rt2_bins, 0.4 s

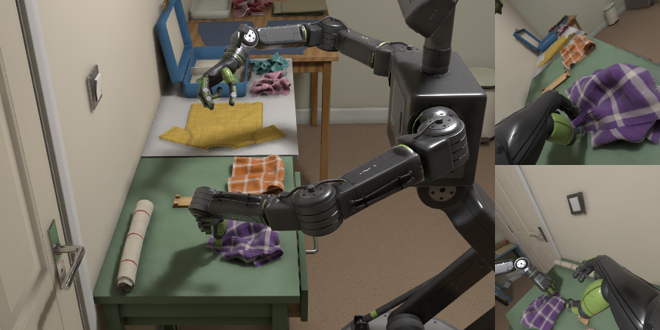R 549 -161 1075, -20 74 -64, 96 26 1, 40, tips 14 19 125, 24 75 126, 6 74 126, -10 40 66, -22 39 60. L 549 109 805, 0 -3 -100, -1 100 -3, 6, tips 15 -35 125, 24 -55 126, 6 -55 125, -10 -40 66, -21 -39 60. Base. Camera 398 1498 1828, 4 -87 -50, -100 -3 -3

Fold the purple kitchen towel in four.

0 128 128 128 128 128 128 148 128 128 128 128 128 128 128 128 128 128 128 128 128 128 128 128 128 128 128 128 128 255 129 121 127 127 134 127 128 133 127 128 128 128 128 128 127 128 128 128
